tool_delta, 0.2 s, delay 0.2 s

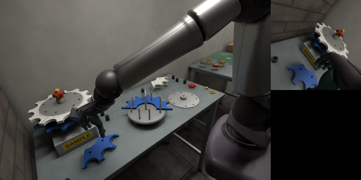R -181 368 386, 0 100 0, -83 0 55, 66, tips 15 6 125, 21 87 125, 4 88 125, -13 88 122, -27 90 109. Base. Camera 1374, -4 48 88, 100 8 0

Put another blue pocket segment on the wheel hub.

R488540587500500490501t500500500i500500500r500500500l500500500 B500500500
